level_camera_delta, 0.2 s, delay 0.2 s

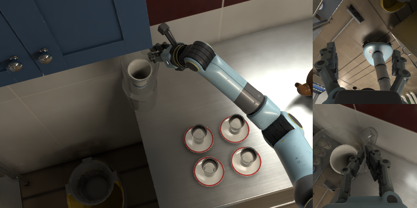R -96 1193 683, -61 66 44, 67 13 73, 3. L -449 1276 18, 0 100 0, 51 0 86, 104. Camera 1457, -6 92 39, 100 7 0

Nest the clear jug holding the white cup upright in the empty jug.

R488524497503500489497 L500500500
